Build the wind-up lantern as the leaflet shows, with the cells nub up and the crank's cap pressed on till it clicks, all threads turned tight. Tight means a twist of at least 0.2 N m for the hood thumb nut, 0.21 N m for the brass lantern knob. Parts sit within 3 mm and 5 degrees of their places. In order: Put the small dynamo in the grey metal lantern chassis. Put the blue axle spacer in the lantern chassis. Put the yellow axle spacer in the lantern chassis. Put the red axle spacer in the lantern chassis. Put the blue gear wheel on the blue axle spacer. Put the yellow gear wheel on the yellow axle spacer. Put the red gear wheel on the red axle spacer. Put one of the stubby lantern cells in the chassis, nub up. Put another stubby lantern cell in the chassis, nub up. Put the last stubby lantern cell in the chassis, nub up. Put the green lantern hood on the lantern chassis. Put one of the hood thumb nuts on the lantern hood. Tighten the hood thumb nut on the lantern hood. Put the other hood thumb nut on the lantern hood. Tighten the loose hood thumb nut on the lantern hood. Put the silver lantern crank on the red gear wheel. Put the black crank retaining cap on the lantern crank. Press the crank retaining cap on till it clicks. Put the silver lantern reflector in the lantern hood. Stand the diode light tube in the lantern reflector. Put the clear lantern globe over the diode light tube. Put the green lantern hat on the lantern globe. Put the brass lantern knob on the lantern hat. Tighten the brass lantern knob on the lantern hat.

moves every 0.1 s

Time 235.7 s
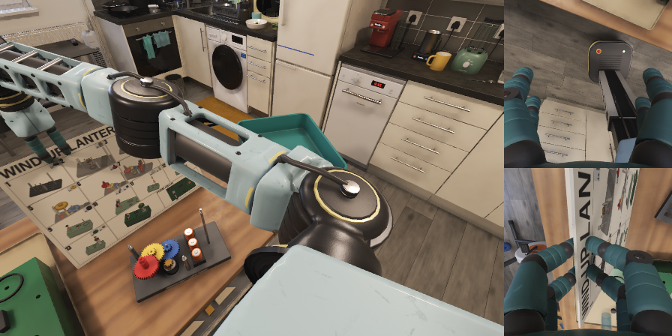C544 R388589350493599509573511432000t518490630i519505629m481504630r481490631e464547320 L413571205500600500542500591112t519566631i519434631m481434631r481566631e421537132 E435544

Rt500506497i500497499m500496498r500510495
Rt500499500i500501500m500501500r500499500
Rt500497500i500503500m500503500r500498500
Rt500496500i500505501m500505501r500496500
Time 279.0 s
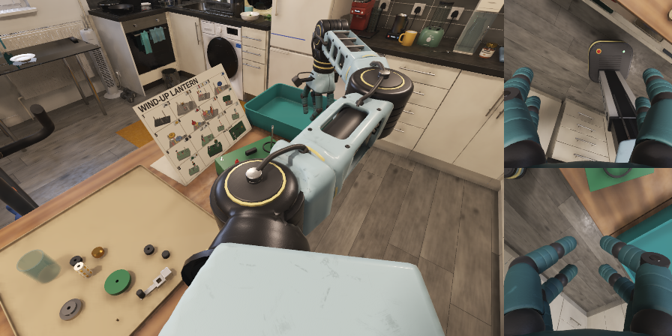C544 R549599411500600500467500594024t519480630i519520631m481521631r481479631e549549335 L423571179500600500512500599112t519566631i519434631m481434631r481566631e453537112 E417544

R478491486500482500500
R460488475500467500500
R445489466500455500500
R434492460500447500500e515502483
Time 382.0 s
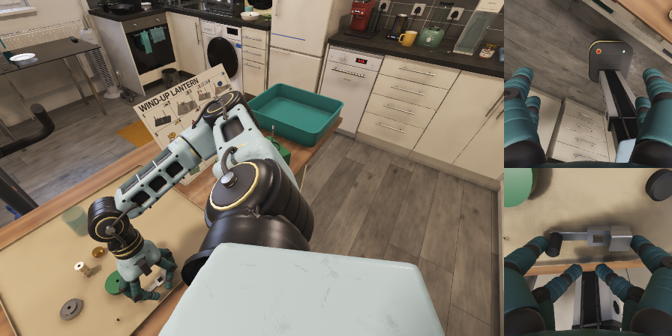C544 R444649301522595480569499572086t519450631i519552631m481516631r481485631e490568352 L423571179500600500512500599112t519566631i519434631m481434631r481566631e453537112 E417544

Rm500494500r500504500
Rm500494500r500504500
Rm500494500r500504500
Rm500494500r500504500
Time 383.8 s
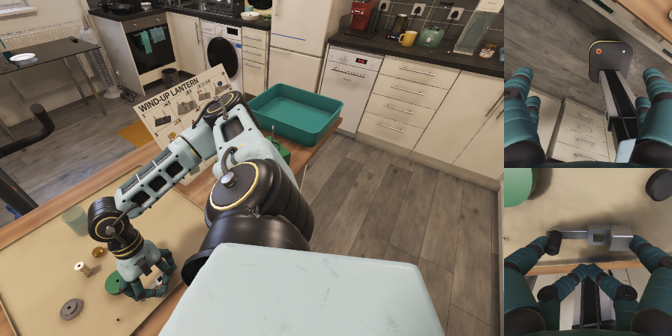C544 R444649301522595480569499572080t519454631i519550631m481504631r481494631e490568352 L423571179500600500512500599112t519566631i519434631m481434631r481566631e453537112 E417544

R502483501500499500500
R504465504500498500500
R510447514500493500500
R518439526500488500500
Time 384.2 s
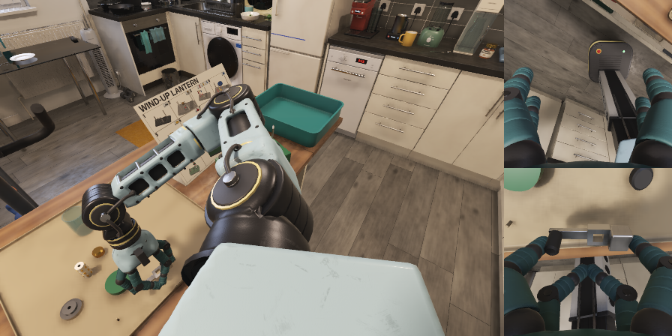C544 R445638303522595480566500575080t519454631i519549631m481504631r481494631e493565353 L424571179500600500512500599112t519566631i519434631m481434631r481566631e454537112 E417544

R527441542500481500500
R534448554500477500500
R540459563500473499500
R543468567500470499500
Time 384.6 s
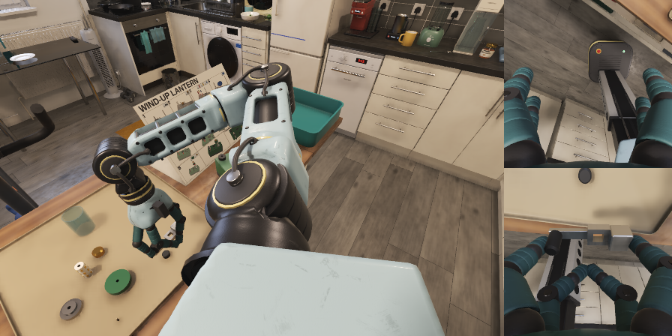C544 R455622320526596486546500589080t519454631i519549631m481504631r481494631e508554354 L423571179500600500512500599112t519566631i519434631m481434631r481566631e453537112 E417544

R544477570500469499500e553475488
R545482572501468499500e551479485
R545487574501468499500e546483483
R545490575501468499500
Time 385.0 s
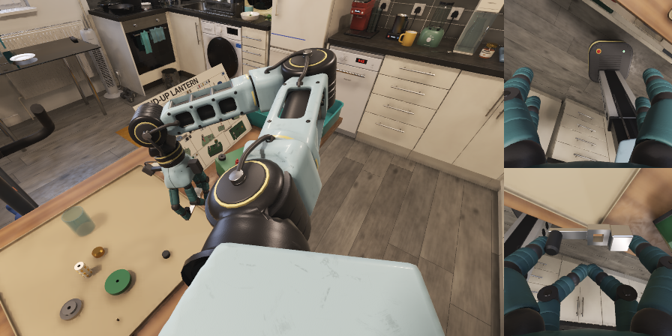C544 R467617340528596494517501599080t519454631i519549631m481504631r481494631e526547350 L423571179500600500512500599112t519566631i519434631m481434631r481566631e453537112 E417544

R545493575501468499500
R545495575501468499500
R545497576501468499500
R544500575501468500500e522491484
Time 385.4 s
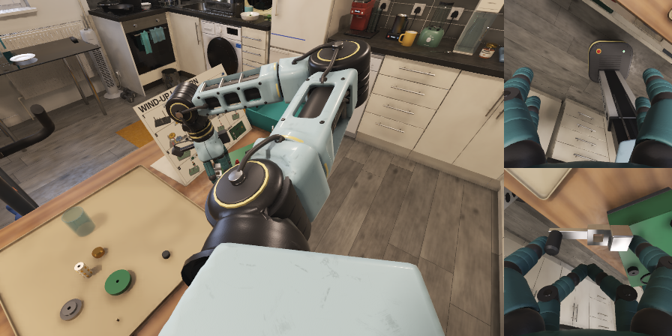C544 R482616367529596505478501598080t519454631i519549631m481504631r481494631e536542344 L423571179500600500512500599112t519566631i519434631m481434631r481566631e453537112 E417544

R543502573502469500500e517494487
R540505567502471500500e514499490
R533508554502477500500
R524510540502482500500
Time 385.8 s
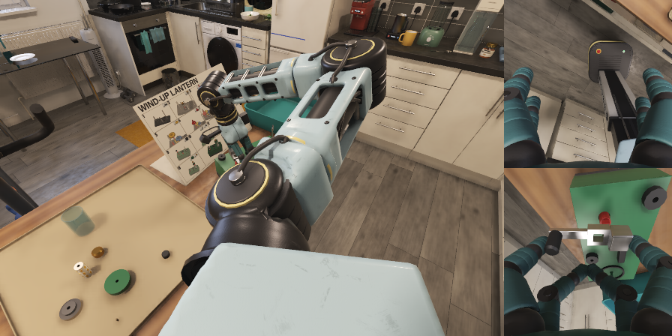C544 R494618387525596513451501587080t519454631i519549631m481504631r481494631e540540340 L423571179500600500512500599112t519566631i519434631m481434631r481566631e453537112 E417544

R515508524
R508504512
hold
hold
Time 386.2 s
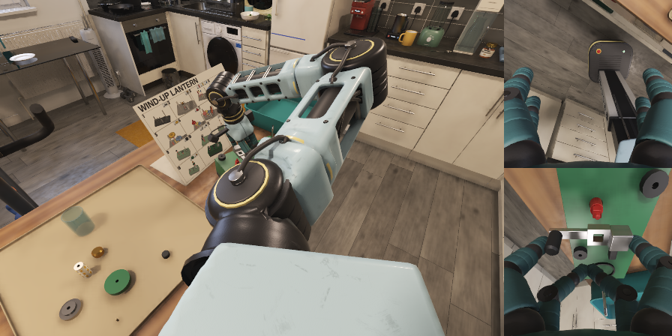C544 R496619392524596516445500584080t519454631i519549631m481504631r481494631e541541340 L423571179500600500512500599112t519566631i519434631m481434631r481566631e453537112 E417544

hold
hold
R495502496500498500500
R491504493
R490504493500498500500
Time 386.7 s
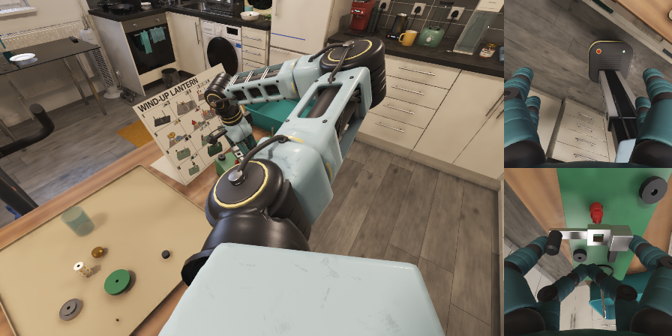C544 R494620391524596517444500583080t519454631i519549631m481504631r481494631e540541341 L423571179500600500512500599112t519566631i519434631m481434631r481566631e453537112 E417544

R494502495
R498500497500499500500
hold
hold
hold
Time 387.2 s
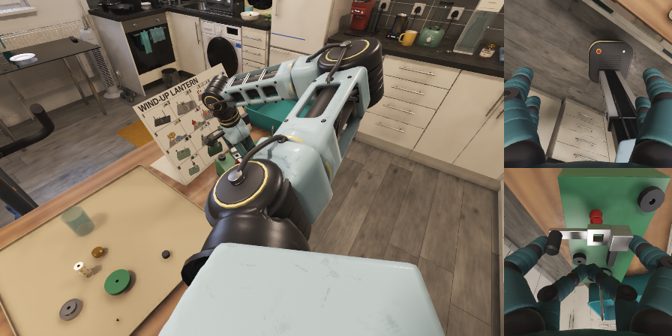C544 R493621390524596517443500582080t519454631i519549631m481504631r481494631e540541341 L423571179500600500512500599112t519566631i519434631m481434631r481566631e453537112 E417544

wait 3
R501500499
R501502499
R501504499
R500506499
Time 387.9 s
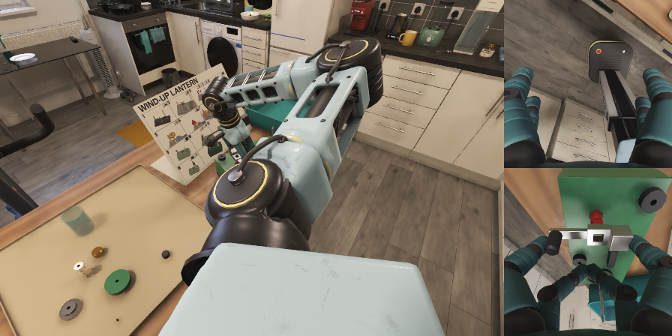C544 R493622390524596517443500582080t519454631i519549631m481504631r481494631e539541341 L423571179500600500512500599112t519566631i519434631m481434631r481566631e453537112 E417544

R500506499
R501506499
R501506499
R501506499
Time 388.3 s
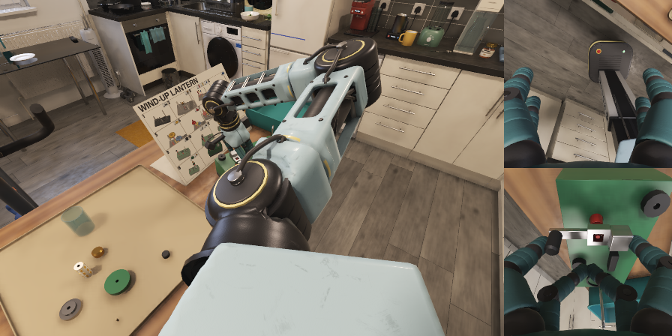C544 R493624390524596517443500582080t519454631i519549631m481504631r481494631e539541342 L423571179500600500512500599112t519566631i519434631m481434631r481566631e453537112 E417544

R501506499
R501506499
R501506499
hold
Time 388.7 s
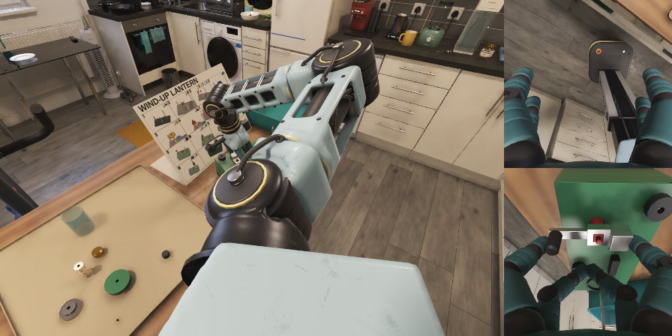C544 R493626390524596517443500582080t519454631i519549631m481504631r481494631e538542342 L423571179500600500512500599112t519566631i519434631m481434631r481566631e453537112 E417544

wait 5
Rt500511500i500483500m500483492r500516492
Rt500504501i500494501m500494498r500505498
Rt500499500i500501500m500501500r500499500
Rt500497500i500503500m500503499r500497500
Rt500495500i500505500m500505499r500495499
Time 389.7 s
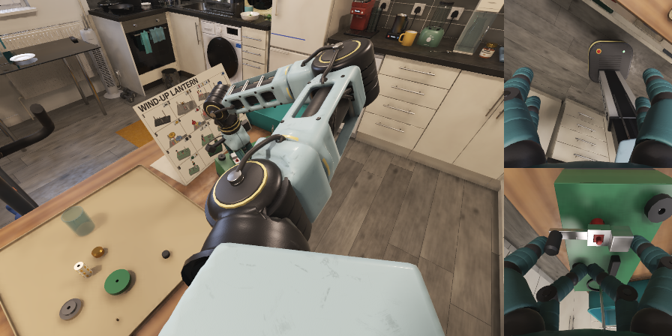C544 R493626390524596517443500582084t519452631i519552631m481506632r481492632e538542343 L423571179500600500512500599112t519566631i519434631m481434631r481566631e453537112 E417544

Rt500483499i500516499m500526499r500474499
Rt500485501i500514500m500543500r500457500
Rt500491500i500509500m500542500r500460500
Rt500501500i500501500
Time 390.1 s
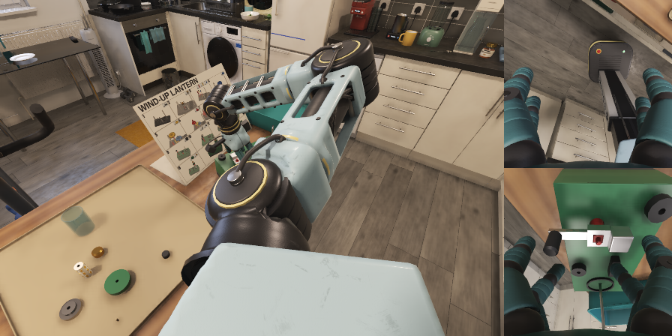C544 R493626390524596517443500582112t519436631i519566631m481541633r481457633e538542343 L423571179500600500512500599112t519566631i519434631m481434631r481566631e453537112 E417544

Rt500507500i500496500
Rt500508500i500493500r500495499
Ri500491500m500502499
Ri500493500
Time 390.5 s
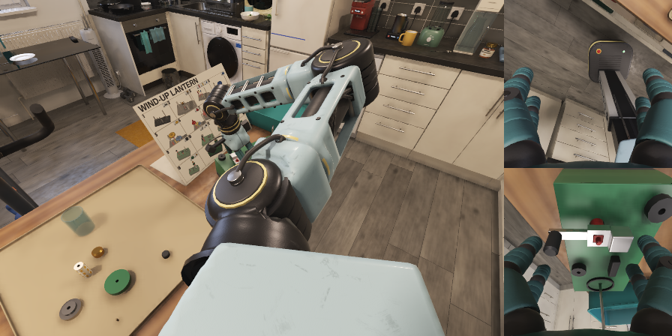C544 R493626390524596517443500582101t519444631i519561631m481554632r481446631e538542343 L423571179500600500512500599112t519566631i519434631m481434631r481566631e453537112 E417544

hold
R501497499
R501487499
R500477498t500505500i500495500m500494500r500505500
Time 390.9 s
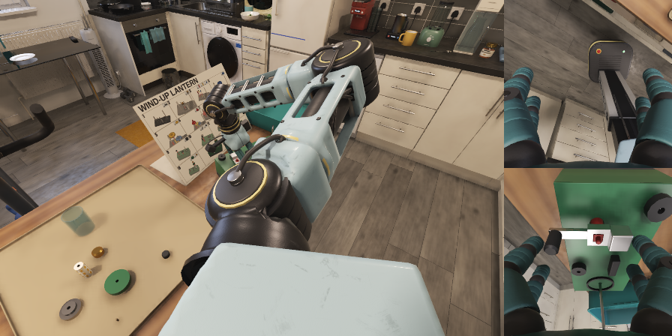C544 R493626390524596517443500582094t519445631i519555631m481555631r481445631e538541342 L423571179500600500512500599112t519566631i519434631m481434631r481566631e453537112 E417544

R495473491500503500500t500511500i500489500m500488500r500512500e507498495
R488476480499507501500t500511500i500489500m500488500
R477482464498513502500t500511500i500489500m500488500r500511500
R466488449498518504500t500511500i500489500m500488500r500511500
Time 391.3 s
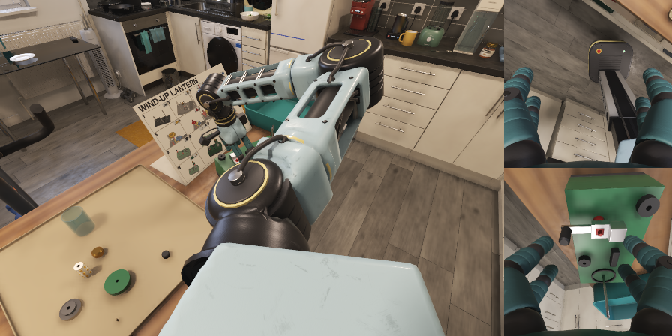C544 R490618385524596515448500585071t519457631i519544631m481543631r481456631e540541341 L423571179500600500512500599112t519566631i519434631m481434631r481566631e453537112 E417544

R458494438497521505500t500511500i500489500m500488500r500511500
R455498432497523505500t500512500i500489500m500488500r500512500e486509511
R454502429497524505500t500512500i500488500m500488500r500512500e482513514
R454505429498525506500t500505500i500489500m500495500r500510500
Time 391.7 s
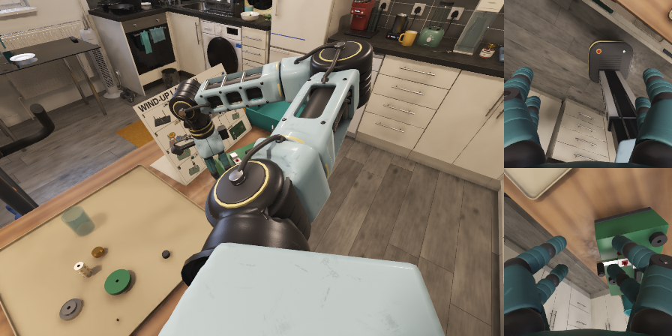C544 R476617365522597508470499595044t519472631i519531632m481529631r481470631e536543344 L423571179500600500512500599112t519566631i519434631m481434631r481566631e453537112 E417544

R454509429498525506500t500505500i500494500m500495500r500506500
R454513430498525506500t500502499i500498499r500502499
R455520431498524506500t500507498i500493498m500492498r500507498
R456527432498523506500t500501500i500498500m500498500r500502500
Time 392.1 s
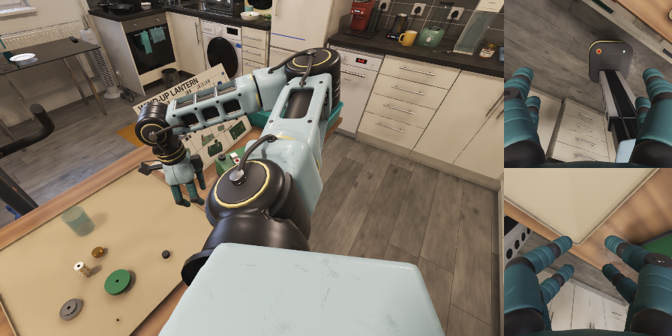C544 R461620344517599502497499600031t519477631i519525631m481524631r481476631e525547350 L423571179500600500512500599112t519566631i519434631m481434631r481566631e453537112 E417544

R460538437499521506500
R464546444499518505500
R474551457500514504500r500499500
R482551470500510503500
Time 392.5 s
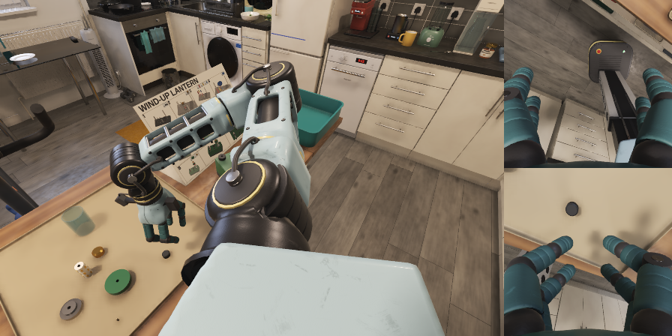C544 R449634326512599499517499598031t519477631i519524631m481523631r481477631e509555354 L423571179500600500512500599112t519566631i519434631m481434631r481566631e453537112 E417544

R491543483
R496533491
R500520496499501502500
R501510498
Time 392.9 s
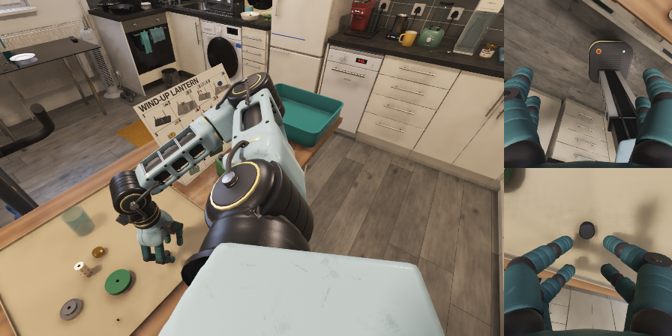C544 R446645322511599498522499598031t519477631i519524631m481523631r481477631e502560354 L424571179500600500512500599112t519566631i519434631m481434631r481566631e453537112 E417544

hold
hold
hold
R501510500
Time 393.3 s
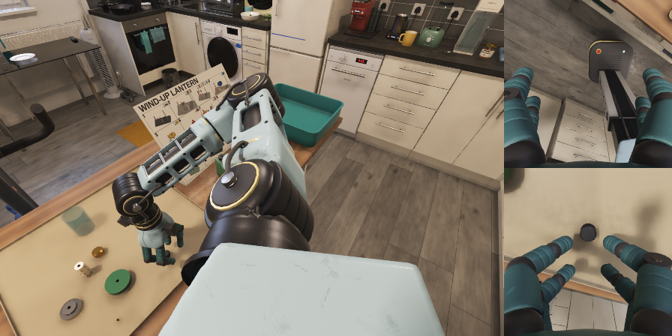C544 R446647321510599498523500597031t519477631i519524631m481523631r481477631e502560354 L423571179500600500512500599112t519566631i519434631m481434631r481566631e453537112 E417544

R501518500501500500500t500505500i500494500m500495500r500505500
R501518500
Rt500505500i500494500m500495500
Rt500505500i500494500m500495500r500505500
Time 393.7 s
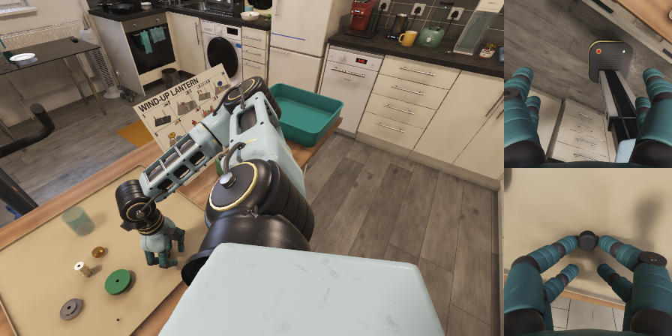C544 R446651322510599498523499597021t519481631i519519631m481519631r481481631e501562354 L423571179500600500512500599112t519566631i519434631m481434631r481566631e453537112 E417544

Rt500505500i500494500m500495500r500505500
Rt500505500i500494500m500495500
Rt500500499i500499499m500495500r500505500
Rm500495500r500505500
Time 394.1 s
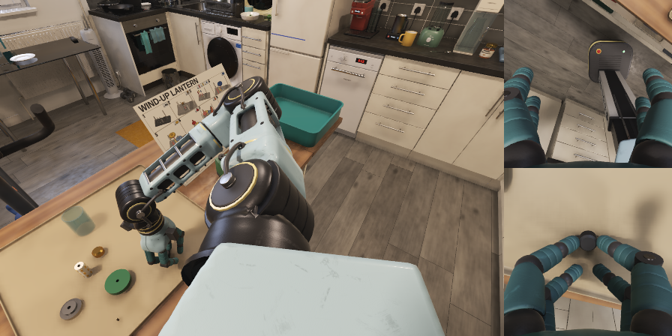C544 R446651322510600499523499597017t519483631i519517632m481512631r481487631e500562354 L423571179500600500512500599112t519566631i519434631m481434631r481566631e453537112 E417544

Rt500500499m500495500
Rm500495500r500505500
Rt500499500m500495500r500505500
Ri500500501m500495500r500505500
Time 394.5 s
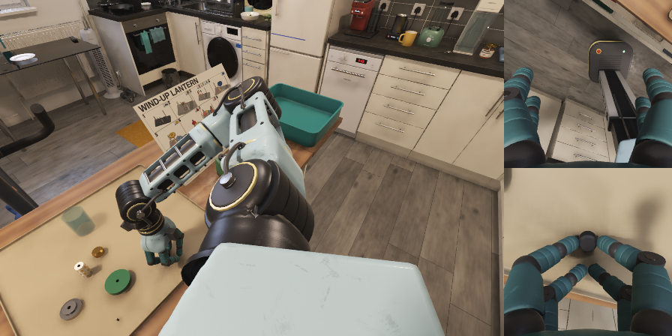C544 R446652322510600498523499597018t519483631i519517631m481508631r481491631e500562354 L423571179500600500512500599112t519566631i519434631m481434631r481566631e453537112 E417544

Rr500505500
Rt500503499i500495499m500495498r500504498
Rt500507498i500490496m500491495r500508495
Rr500508495
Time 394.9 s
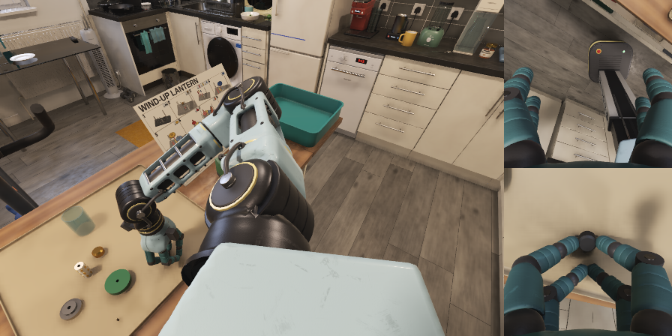C544 R446652322510600499523499597016t519484630i519515631m481505631r481493631e500562354 L423571179500600500512500599112t519566631i519434631m481434631r481566631e453537112 E417544

Rt500506498i500490496m500491495
Ri500491497r500509496
hold
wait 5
R502483500500501500500
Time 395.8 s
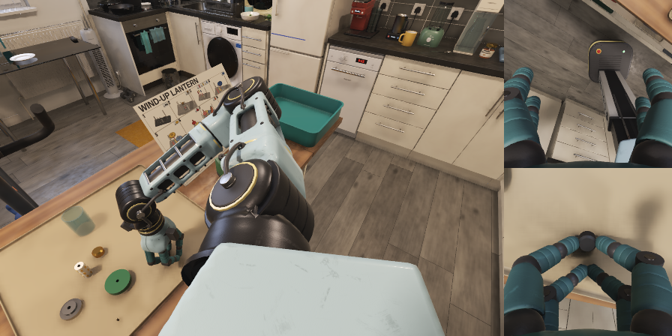C544 R446652322510599498523499597015t519484630i519515631m481505631r481493630e500562354 L423571179500600500512500599112t519566631i519434631m481434631r481566631e453537112 E417544

R503466502500505500500
R507446509500518500500
R513438518500533500500
R518441526499547500500e546473494
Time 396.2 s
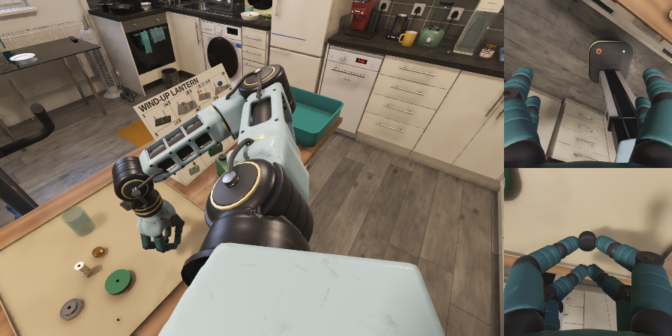C544 R448638324509600497537499593015t519484630i519515631m481505631r481493630e508556354 L424571179500600500512500599112t519566631i519434631m481434631r481566631e453537112 E417544

R521451531499557499500e550477491
R521463535499563499500e546483488
R521472537499565499500e542485486
R520479539500566499500e538487485
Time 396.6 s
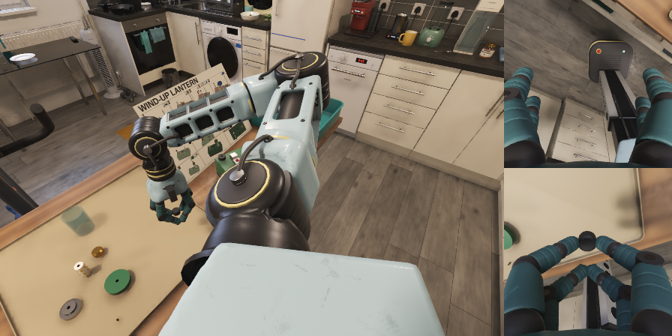C544 R454623336504599491590500544015t519484630i519515631m481505630r481493630e523549351 L423571179500600500512500599112t519566631i519434631m481434631r481566631e453537112 E417544

R519483540500566499500e535487485
R519487542500565500500e530490485
R519489543500565500500e525491486
R519492546500565500500e522492487
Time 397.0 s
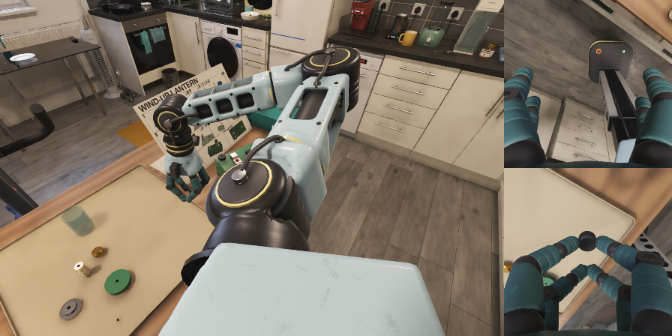C544 R459620347498599490598500482015t519484630i519515631m481505631r481493630e534545346 L423571179500600500512500599112t519566631i519434631m481434631r481566631e453537112 E417544

R520494547500565499500e519492488
R520495549500565500500e514495490
R521496549500565500500e512494491
R523497550501565500500e508494493
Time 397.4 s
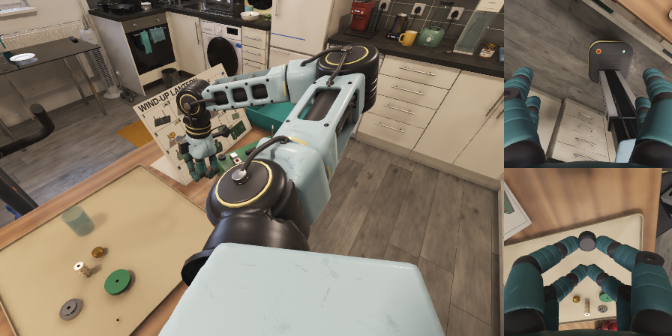C544 R465618363492599493562499421015t519484630i519515631m481505631r481493630e539543342 L423571179500600500512500599112t519566631i519434631m481434631r481566631e453537112 E417544

R525499551501565499500e506495495
R527501552501565499500e503496497
R527502552500564500500e500496499
R528504550501562500500e498499501
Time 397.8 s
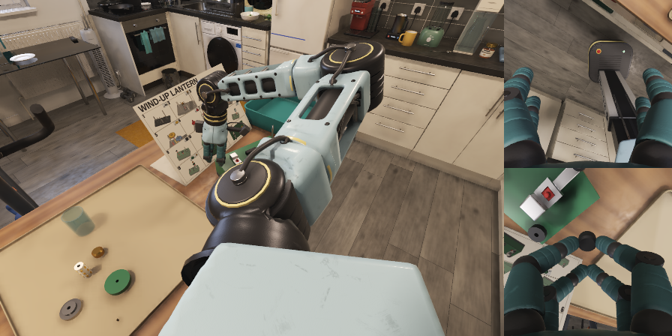C544 R474619382490599501486499401015t519484630i519515631m481505631r481493630e540542341 L423571179500600500512500599112t519566631i519434631m481434631r481566631e453537112 E417544

R527505546501558500500
R523508537501548499500
R518509527501536500500
R511507516501521500500
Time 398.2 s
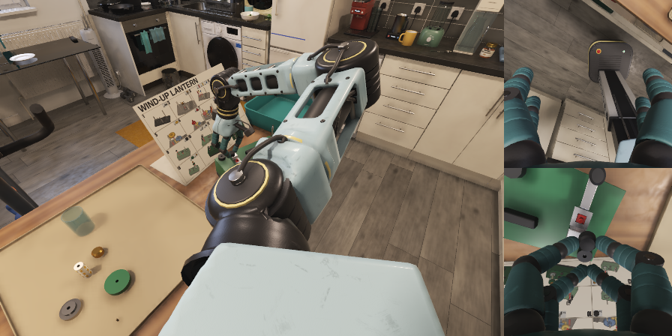C544 R481621394492600506438499421015t519484630i519515631m481505630r481493630e539542342 L423571179500600500512500599112t519566631i519434631m481434631r481566631e453537112 E417544

R506504507501511500500
hold
hold
hold
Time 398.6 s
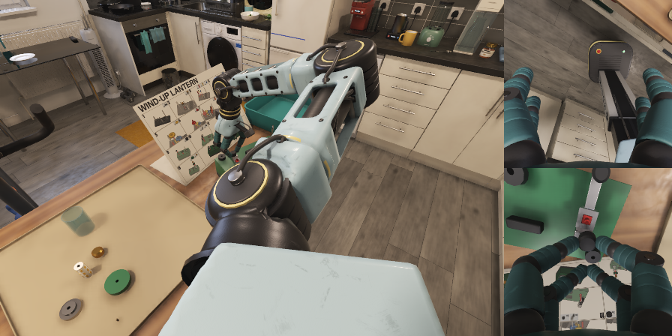C544 R482622395492599507434500425015t519484630i519515631m481505630r481493630e538541342 L423571179500600500512500599112t519566631i519434631m481434631r481566631e453537112 E417544

hold
hold
hold
R501499498
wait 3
R507501494
R512503491
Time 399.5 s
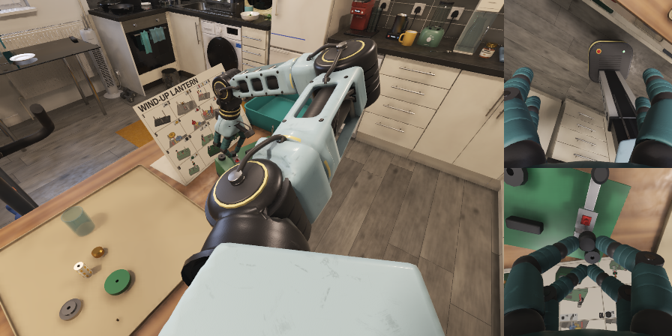C544 R482622395492599507434500425015t519484630i519515631m481505631r481493630e539541342 L423571179500600500512500599112t519566631i519434631m481434631r481566631e453537112 E417544

R512504490
R508502493
hold
hold
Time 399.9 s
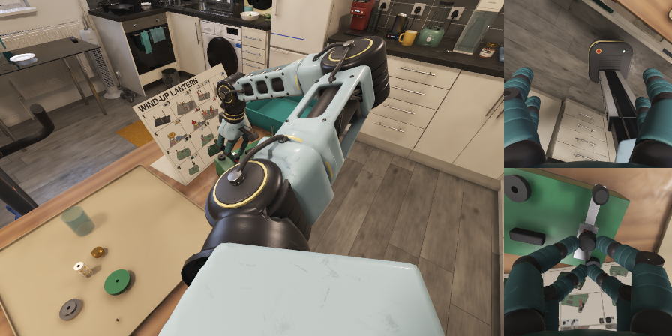C544 R485623392492599507434500425015t519484630i519515631m481505630r481493630e541540340 L423571179500600500512500599112t519566631i519434631m481434631r481566631e453537112 E417544

hold
hold
hold
R501500500
R501501500
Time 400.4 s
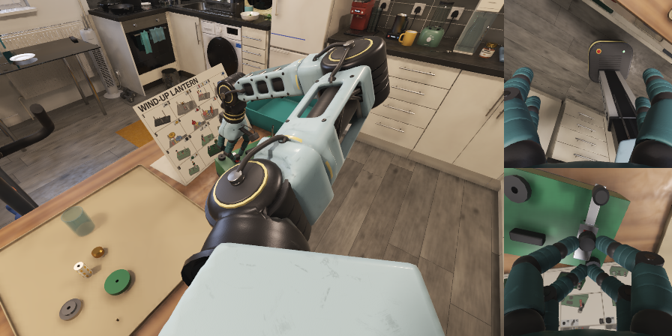C544 R485623392492599507434500425015t519484630i519515631m481505630r481493630e541540340 L423571179500600500512500599112t519566631i519434631m481434631r481566631e453537112 E417544

R501503500
R500503499
R500503499
R501502499
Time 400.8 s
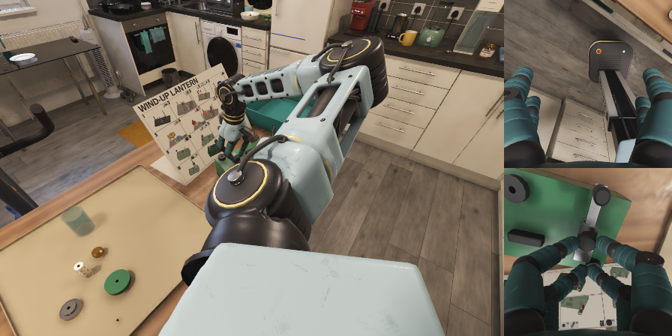C544 R485625393492599507434500425015t519484630i519515631m481505631r481493630e540541341 L423571179500600500512500599112t519566631i519434631m481434631r481566631e453537112 E417544

R501501499
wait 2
Rt500505499i500494498m500493497r500506497
Rt500502499i500498499m500498499r500502499
Rt500499500i500501500m500501500r500499500
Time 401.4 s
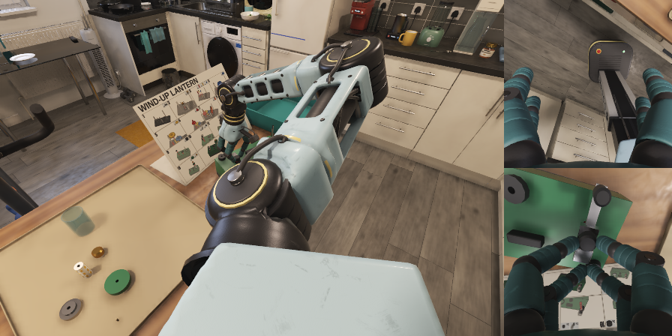C544 R485625393492599507434500425016t519484630i519516631m481505631r481493630e540541341 L423571179500600500512500599112t519566631i519434631m481434631r481566631e453537112 E417544

Rt500496500i500503500m500503500r500497500
Rt500495500i500505500m500505500r500495500
Rt500493500i500507500m500514500r500488500
Rt500497500i500503500m500513500
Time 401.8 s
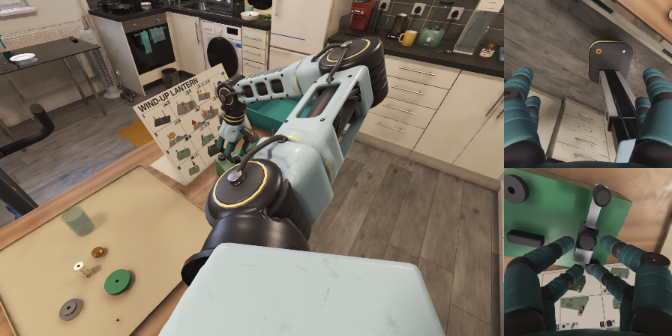C544 R485625393492599507434500425028t519477630i519522631m481514631r481485631e540541341 L423571179500600500512500599112t519566631i519434631m481434631r481566631e453537112 E417544

Rt500500501m500510500r500491500
R501498499
R501490499
R501483499
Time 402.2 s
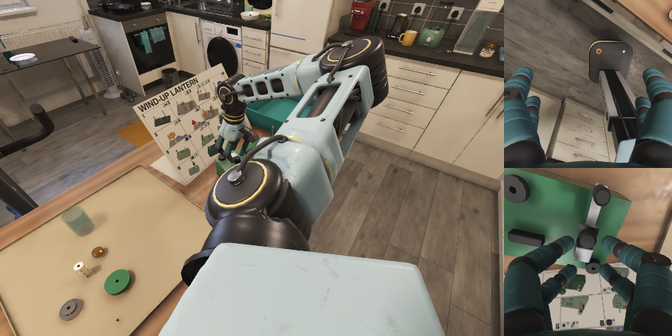C544 R485624393492599507434500425027t519478631i519522631m481521631r481479631e541540340 L423571179500600500512500599112t519566631i519434631m481434631r481566631e453537112 E417544

R501483499
hold
hold
hold
